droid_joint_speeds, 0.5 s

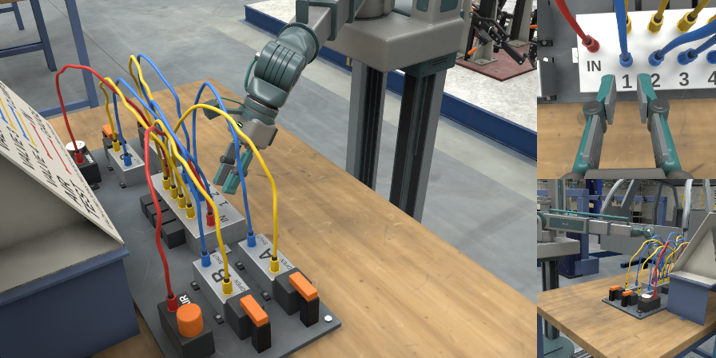R joints -37 87 107 107 -21 -62 43, 707 407 100, 53 0 -85, 0 -100 0, 22. Torso joints 700. Camera 1053 1131 633, -43 -71 -55, -85 53 -3

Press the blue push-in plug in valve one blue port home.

[0.02, -0.03, 0.009, 0.009, 0.00, 0.03, -0.01, 0.78, 0.000]
